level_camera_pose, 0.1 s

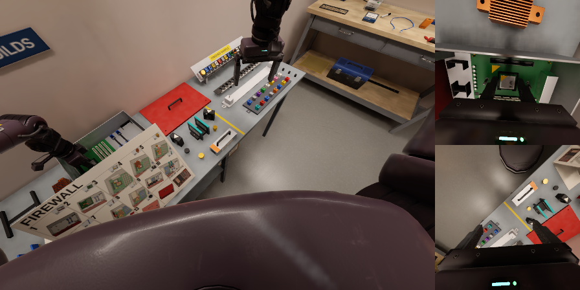R 123 333 441, 0 100 0, -99 0 -17, 110. L -584 641 260, 0 100 0, -77 0 63, 44. Base. Camera 672, 0 87 49, 100 0 0
R531583360500600500401500483110 L354660315500600500423500563044 B500500500

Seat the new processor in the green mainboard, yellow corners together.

L354657315
